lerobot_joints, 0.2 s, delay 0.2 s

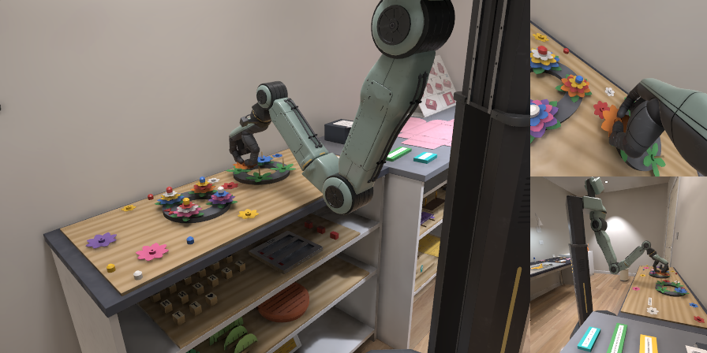R joints 48 15 119 1 -97 -1, 456 -385 90, 0 0 -100, 69 -72 0, 3, tips 22 40 129, 24 69 131, 8 54 76, -13 52 67. Torso joints 575. Base. Camera 324 800 514, 6 -93 -37, -100 -4 -6
{"j1.pos": 48.2, "j2.pos": 15.3, "j3.pos": 119.2, "j4.pos": 1.3, "j5.pos": -97.3, "j6.pos": -1.3, "grip.pos": 2, "thumb_x.pos": 22.2, "thumb_y.pos": 39.9, "thumb_z.pos": 128.6, "index_x.pos": 24.3, "index_y.pos": 69.1, "index_z.pos": 130.5, "middle_x.pos": 8.2, "middle_y.pos": 54.2, "middle_z.pos": 76.0, "ring_x.pos": -13.4, "ring_y.pos": 52.0, "ring_z.pos": 67.2, "t1.pos": 575.4, "forward.pos": 0.0, "left.pos": 0.0, "turn_left.pos": 0.0}

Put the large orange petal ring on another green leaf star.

{"j1.pos": 61.2, "j2.pos": 17.4, "j3.pos": 115.9, "j4.pos": 8.8, "j5.pos": -96.9, "j6.pos": -10.9, "grip.pos": 0, "thumb_x.pos": 22.9, "thumb_y.pos": 45.7, "thumb_z.pos": 126.3, "index_x.pos": 25.4, "index_y.pos": 64.4, "index_z.pos": 128.3, "middle_x.pos": 8.2, "middle_y.pos": 53.8, "middle_z.pos": 76.3, "ring_x.pos": -13.4, "ring_y.pos": 52.1, "ring_z.pos": 67.2, "t1.pos": 575.4, "forward.pos": 0.0, "left.pos": 0.0, "turn_left.pos": 0.0}
